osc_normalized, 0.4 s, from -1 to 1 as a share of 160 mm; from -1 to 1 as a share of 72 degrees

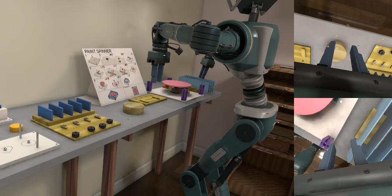R 352 -288 119, 17 16 -97, 68 -73 0, 34. L 280 382 179, 0 0 -100, -1 100 0, 34. Base. Camera -315 1342 389, 53 -81 -25, -81 -57 10

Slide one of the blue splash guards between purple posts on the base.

[0.058, -0.090, 0.007, -0.034, 0.055, -0.209, 0.38, 0.000, 0.000, 0.000, 0.000, 0.000, 0.000, 0.39, 0.000, 0.000, 0.000]
